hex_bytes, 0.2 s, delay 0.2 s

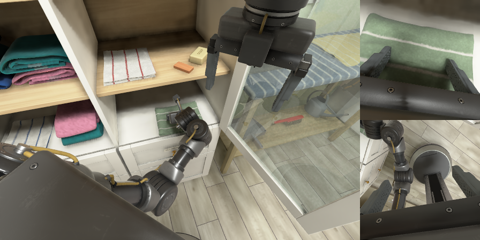R 111 201 241, 0 100 0, 88 0 -48, 110. L -5 626 578, -15 67 73, 98 0 20, 100. Camera 644, 0 76 66, 100 0 0

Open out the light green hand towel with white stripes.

8008008008008008000007F78047F78157FC7F017E
